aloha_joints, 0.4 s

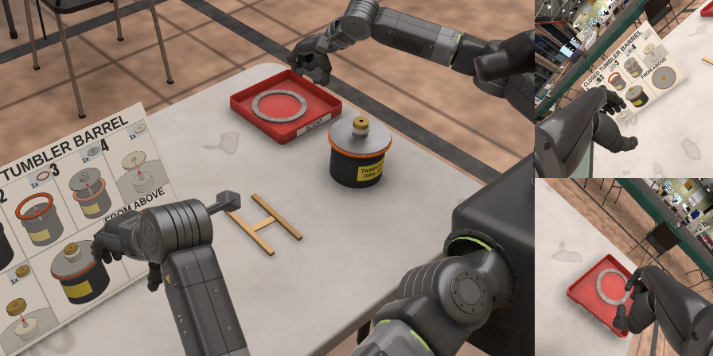R joints 95 26 -72 58 63 -64 24, 743 -177 124, 3 2 -100, 99 16 3, 17, tips 17 25 107, 17 69 108, 7 44 74, -10 40 66, -21 39 60. L joints 139 100 -96 115 84 -78 14, 420 484 246, 14 4 -99, -99 0 -14, 60, tips 15 -9 125, 21 -84 126, 4 -84 125, -12 -85 122, -27 -87 109. Torso joints 164. Base. Camera -256 828 1062, 56 -50 -66, -66 -75 1
[2.425, 1.746, -1.675, 2.005, 1.466, -1.366, 0.246, 0.63, 0.015, -0.009, 0.125, 0.021, -0.084, 0.126, 0.004, -0.084, 0.125, -0.012, -0.085, 0.122, -0.027, -0.087, 0.109, 1.660, 0.446, -1.253, 1.009, 1.103, -1.114, 0.413, 0.17, 0.017, 0.025, 0.107, 0.017, 0.069, 0.108, 0.007, 0.044, 0.074, -0.010, 0.040, 0.066, -0.021, 0.039, 0.060, 0.164, 0.000, 0.000, 0.000]

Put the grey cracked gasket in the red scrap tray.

[2.426, 1.744, -1.674, 2.004, 1.466, -1.367, 0.246, 0.63, 0.015, -0.009, 0.125, 0.021, -0.085, 0.126, 0.004, -0.085, 0.125, -0.012, -0.085, 0.121, -0.027, -0.087, 0.109, 1.716, 0.486, -1.277, 1.104, 1.138, -1.177, 0.467, 0.18, 0.017, 0.025, 0.107, 0.017, 0.069, 0.108, 0.007, 0.044, 0.074, -0.010, 0.040, 0.065, -0.022, 0.040, 0.059, 0.163, 0.000, 0.000, 0.000]
